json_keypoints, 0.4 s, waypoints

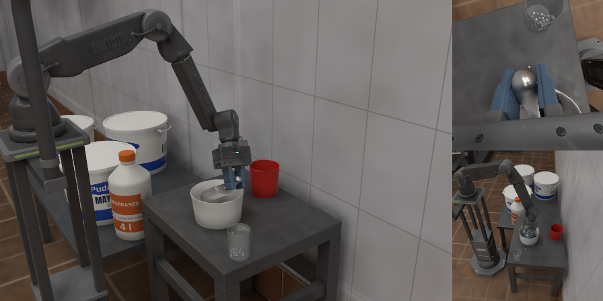R 444 -185 322, -19 -46 -87, -98 12 16, 22. Camera -198 -1107 872, 52 77 -37, 83 -56 -3
{"arm": {"points": [467.2, -130.0, 425.6, 464.3, -187.5, 318.3, 423.3, -182.5, 324.8]}}

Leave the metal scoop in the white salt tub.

{"arm": {"points": [467.5, -146.3, 395.2, 474.8, -193.2, 280.8, 414.1, -187.0, 291.1]}}
